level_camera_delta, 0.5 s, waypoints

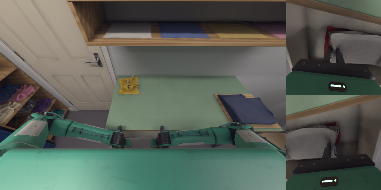R 99 801 137, -12 99 0, 99 12 -1, 17. L -127 802 137, 11 99 0, 99 -11 -1, 17. Base. Head 0 52. Camera 1527, 0 79 61, 100 0 0

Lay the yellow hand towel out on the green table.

R510500499501500491507 L490500499501500508507 B500500500
